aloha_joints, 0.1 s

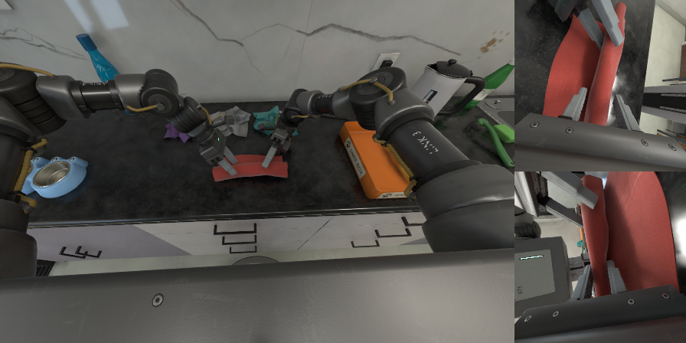R joints 89 8 -128 61 -37 90 98, 466 -50 49, -81 50 -29, 34 0 -94, 26. L joints 93 28 -102 105 -52 19 85, 465 60 57, -22 -50 -84, -97 1 25, 49. Torso joints 695. Base. Head -3 56. Camera 121 -4 528, 56 -3 -83, -5 -100 0
[1.630, 0.492, -1.778, 1.833, -0.908, 0.336, 1.480, 0.44, 1.545, 0.141, -2.242, 1.057, -0.639, 1.564, 1.708, 0.24, 0.695, 0.000, 0.000, 0.000, -0.054, 0.979]

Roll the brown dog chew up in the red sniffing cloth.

[1.645, 0.521, -1.771, 1.956, -0.888, 0.144, 1.482, 0.44, 1.534, 0.124, -2.256, 1.013, -0.633, 1.627, 1.722, 0.20, 0.695, 0.000, 0.000, 0.000, -0.054, 0.979]
